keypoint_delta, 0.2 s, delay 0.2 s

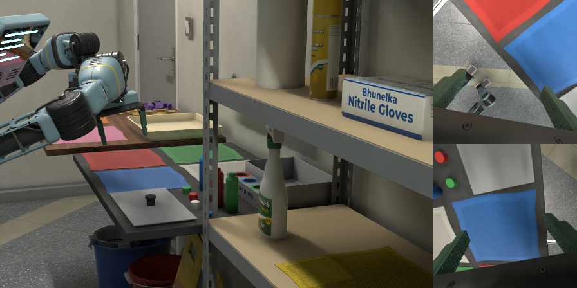R -260 410 1903, 16 99 7, -92 17 -35, 110. L -395 373 2086, 2 100 1, 83 -2 -55, 110. Base. Camera 576, 0 22 98, 100 -1 0

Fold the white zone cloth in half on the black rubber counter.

R500500500 L505504500521498547483502454 B500500500
